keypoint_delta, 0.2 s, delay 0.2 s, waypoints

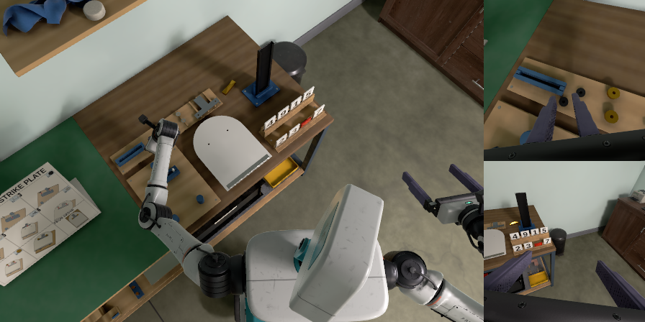R 516 949 320, -16 56 81, 98 3 17, 128. L -385 1331 578, -48 86 17, 36 1 93, 31. Base. Camera 1388, -1 94 35, 100 1 0

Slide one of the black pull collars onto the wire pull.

R501500499 L501502508481495484499496479 B500500500
